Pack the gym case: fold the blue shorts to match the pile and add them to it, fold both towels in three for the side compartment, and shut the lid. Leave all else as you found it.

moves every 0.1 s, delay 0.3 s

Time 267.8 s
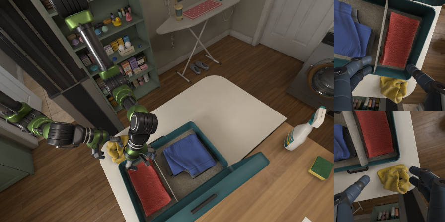C554 R407668318511599497408509463080t500451646i512548647m488548647e314640351 L449669307502600493423497436069t500544645i512457647m488457647e417633392

R468508493501507498500 L474511529496496499500
R469508492501507498500 L473511529497496499500
R471508492501508498500 L471511528497496499500
R471508492502508498500 L469511526497496499500
R472508492502508498500 L467511526496496500500
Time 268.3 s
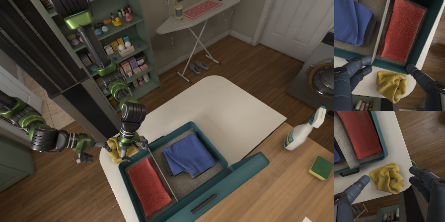C554 R394671315514599497405513471080t500451646i512548647m488548647e301639360 L439674318504599488427495432069t500544645i512457647m488457647e406639409

R472509493502508498500 L465512525496496500500
R474509493502508498500 L463512525496496500500
R475509493502508498500 L462512525496496499500
R477508492501508498500 L461512525496496499500
R479509492501508498500 L461512524496496499500
